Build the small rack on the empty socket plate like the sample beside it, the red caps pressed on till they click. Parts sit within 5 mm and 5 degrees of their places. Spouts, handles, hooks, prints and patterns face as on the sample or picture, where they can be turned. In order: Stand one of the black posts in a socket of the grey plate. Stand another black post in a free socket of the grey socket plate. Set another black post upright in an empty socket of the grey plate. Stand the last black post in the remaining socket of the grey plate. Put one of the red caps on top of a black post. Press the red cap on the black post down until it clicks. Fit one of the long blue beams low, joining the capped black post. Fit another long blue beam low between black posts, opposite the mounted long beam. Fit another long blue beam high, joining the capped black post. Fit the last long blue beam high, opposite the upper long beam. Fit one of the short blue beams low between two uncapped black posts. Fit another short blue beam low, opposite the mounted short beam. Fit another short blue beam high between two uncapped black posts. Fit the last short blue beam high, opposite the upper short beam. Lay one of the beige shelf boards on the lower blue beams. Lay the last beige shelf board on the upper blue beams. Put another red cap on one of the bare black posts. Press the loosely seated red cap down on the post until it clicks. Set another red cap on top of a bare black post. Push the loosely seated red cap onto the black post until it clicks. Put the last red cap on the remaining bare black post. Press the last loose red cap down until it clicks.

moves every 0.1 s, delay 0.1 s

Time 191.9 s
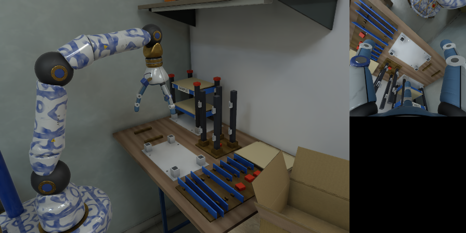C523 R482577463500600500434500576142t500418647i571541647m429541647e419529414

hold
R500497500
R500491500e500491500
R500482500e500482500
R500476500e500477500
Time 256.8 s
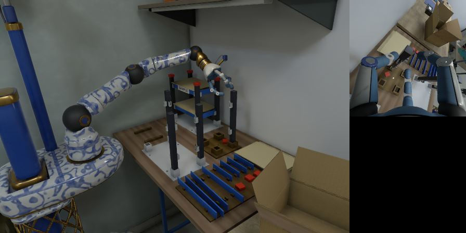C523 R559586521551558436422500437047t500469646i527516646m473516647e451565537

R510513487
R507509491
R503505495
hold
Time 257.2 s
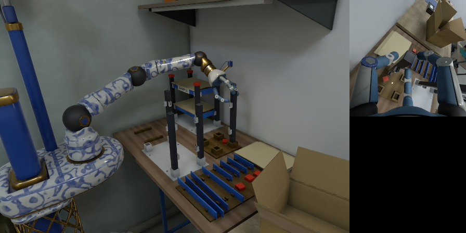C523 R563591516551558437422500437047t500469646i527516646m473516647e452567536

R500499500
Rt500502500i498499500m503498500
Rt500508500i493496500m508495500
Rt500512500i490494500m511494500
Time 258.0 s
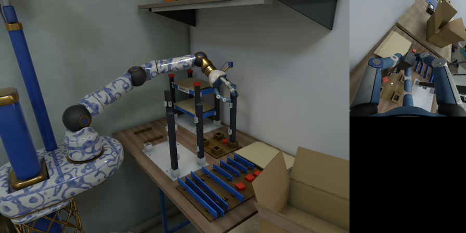C523 R563591516551558437422500437030t500477647i520512648m480512647e452566536

Rt500526486i471482479m531481478
R500500500t500528484i471481478m529481478
Rt500529483i474482480m519480483
Rt500528484i476482481m510479488
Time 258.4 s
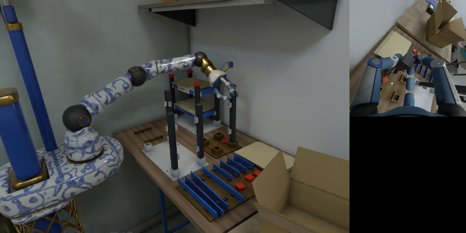C523 R563591516551559437422500437017t500479646i513510644m497511641e452566536

Rt500526485i477482482m507478490
Ri478482483m506478490
R500499500t500529482i477481481m507477489
R500494500t500531480i476481480m507476488
R500486500t501530482i476480480m507475488
R499475500t501529482m506474488
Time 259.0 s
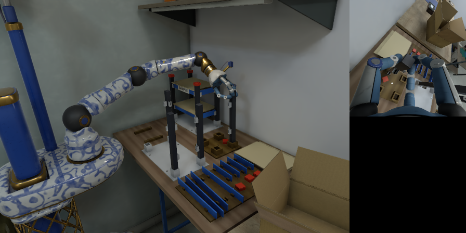C523 R563589516551559437422500437017t500479646i513509644m497511641e453565535

R498469500500499499500i477480481
R494473498500492499500t501530482m505474489
R489481497499484499500t501531482i479482482m505474489
R481489495499476500500t501531481i484483485m506474488
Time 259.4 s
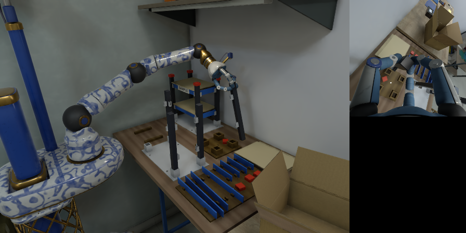C523 R561579516556559442428501431014t500477646i508507642m494509642e445556538

R477495492500469500500t501531481i486483486
R475499490500466500500
R475500490500466500500t501532481i487483487m507474488
R477502491500466500500
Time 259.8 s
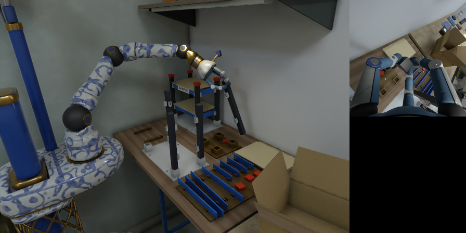C523 R553577514576558472465500406014t500477646i508507642m493509643e422531531

R479503491500466501500t501532481i488482488m506473488
R483500493500473500500
R488497496500481500500t501532480i489481487m506474488
R491500498500486501500
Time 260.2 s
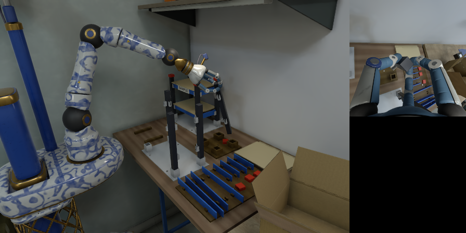C523 R544578512581558508510500400014t500477646i508507643m493508643e418513499

R492500497501487501500
R492499495501487501500t501533480i490481487m505475488e501495463
R491498495501485501500e500496469
R489499496501483501500t501533480i490480488m505475489
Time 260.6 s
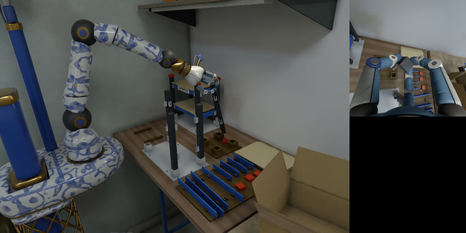C523 R541578512579558521526499404014t500477646i509506643m493508643e418510484

R488498496501481500500
R488498496501479500500i491480488
R484499495501473501500
R479500494502467501500i491480488m504476490
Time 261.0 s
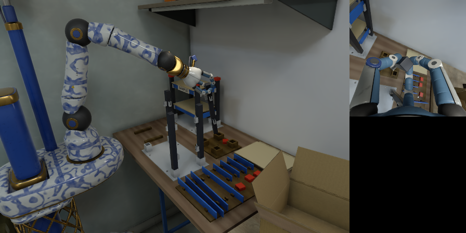C523 R535577511570558542553498415014t500477646i509505643m493508643e417510478

R476500493502465501500
R475500493501464501500
R473501493501464501500
R471501492501464501500
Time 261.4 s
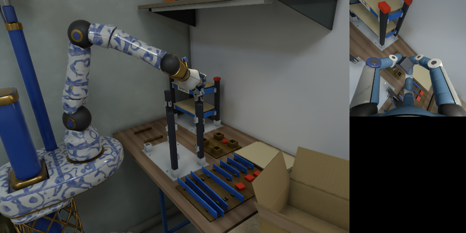C523 R522577510536558573590498457014t500477646i510504643m492508643e424512473

R468501493500464501500
R465501495500464502500t501533479i491482489m504475490
R461501500499464502500
R458501505497466503500
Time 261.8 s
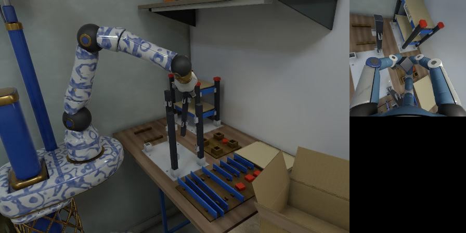C523 R508577509501558581600498500014t500477646i510504643m492509643e432516469

R457501510496470503500
R458501515495474504500
R459502519494478504500
R460502521493482504500
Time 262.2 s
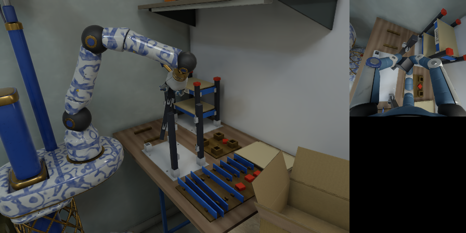C523 R487578516465563569590503543014t500478645i510504643m492509643e432515473

R461502523492486503500
R461503525492489503500
R462504525492490503500t501533479i490484489m505474489
R465503523493491502500
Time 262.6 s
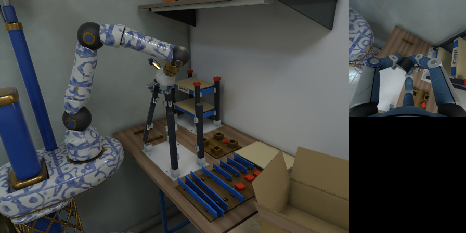C523 R470580526451569554581512557014t500478645i511503643m492509643e425512478

R474502517495494502500
R483501511497496501500
R493501505
R498500501499499501500t501533479i491485490
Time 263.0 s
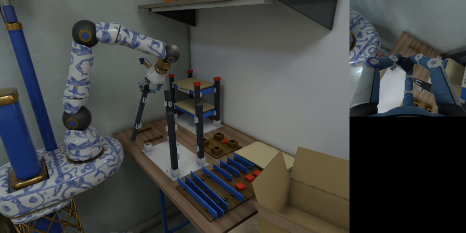C523 R462581531447571547577516562014t500478645i511503643m492509643e422511480

hold
hold
hold
R502497496503498499500
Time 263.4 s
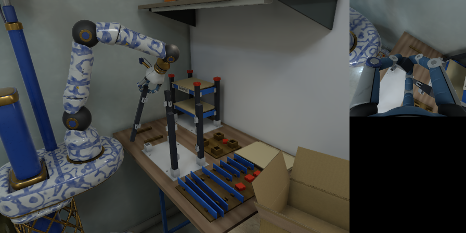C523 R462581531447571546576517562014t500478645i511503643m492509643e422511481

R504496491505496497500
R505494486507494495500
R506494484509492494500
R507494483510492494500
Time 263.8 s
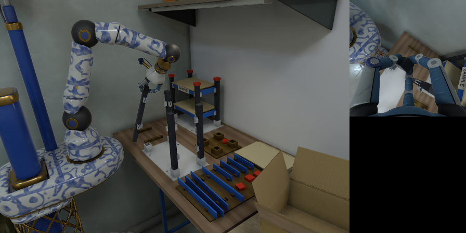C523 R464579527447570549573507568014t500478645i511503643m492509643e422511479

R507496482510492494500
R506497484508493495500
R505498488506495497500
R503499494503497498500
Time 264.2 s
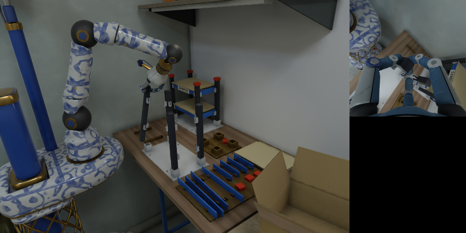C523 R466577520448568552565492576014t500478645i511503643m492509643e423511477

hold
Rt501533479i491485491m506474488
hold
hold
